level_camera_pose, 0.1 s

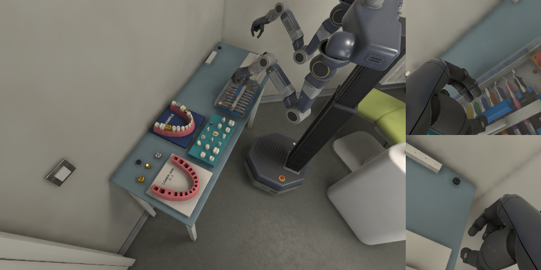R 359 853 1344, 0 100 0, -82 0 57, 9, tips 14 29 125, 16 64 126, 6 44 74, -10 41 66, -21 39 59. L 221 899 941, -2 100 -1, 89 1 -45, 27, tips 15 -25 124, 23 -68 125, 6 -68 126, -10 -40 66, -22 -40 59. Base. Camera 1025, 0 84 54, 100 0 0
R590713586500600500418500557009t500500500i500500500m500500500r500500500l500500500 L555725485498600499589501455027t500500500i500500500m500500500r500500500l500500500 B500500500

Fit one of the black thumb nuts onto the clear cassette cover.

Rt500501499l500500499 L556725485498600499589501455027 B515514500
